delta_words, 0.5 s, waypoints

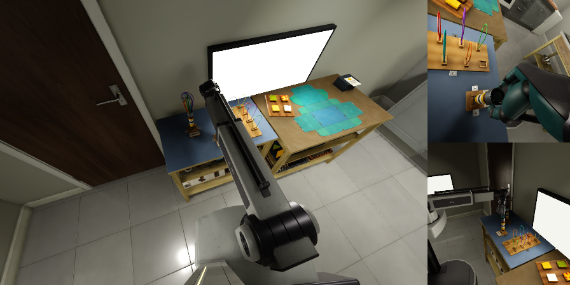R 45 717 618, -19 98 5, 93 19 -32, 19, tips 14 18 122, 16 72 123, 7 32 70, -8 29 64, -18 31 57. Base. Camera 892, 0 84 55, 100 0 0

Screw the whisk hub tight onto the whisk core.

R away 2 tipaway 1 ccw 62 open 7t501499500i499508499m499503515r499501510l500501511 B500500500
